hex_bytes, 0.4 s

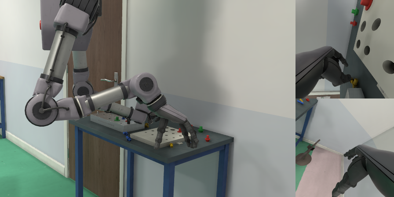R 96 342 1033, 5 98 -18, 96 1 29, 96, tips 15 -12 123, 26 105 124, 5 106 125, -16 106 122, -40 102 103. L 42 457 1806, -22 70 68, -84 22 -50, 13, tips 15 -27 124, 22 -66 125, 5 -44 74, -11 -40 66, -27 -37 59. Base. Camera 500, 1 18 98, 100 -3 0

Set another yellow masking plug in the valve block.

800800800800800800000800800800800800800800800800800800800800800800855825846776783767DF0800800800800800800800800800800800800800800800800800800
